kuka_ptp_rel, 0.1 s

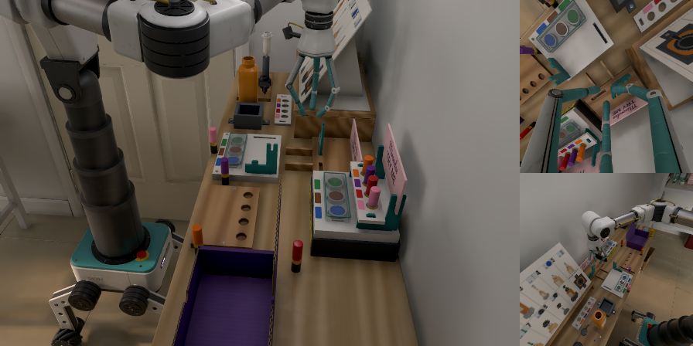R joints 83 26 -83 96 82 -94 44, 609 -54 989, 1 0 -100, 91 41 1, 28, tips 0 -20 200, 17 10 199, -18 10 199. Torso joints 417. Base. Camera 572 -964 1486, -8 79 -61, 99 10 1

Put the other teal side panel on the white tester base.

PTP_REL {A1 -0.06, A2 -1.53, A3 0.09, A4 -2.20, A5 -0.19, A6 -0.17, A7 3.29}
GRIP(27.8)
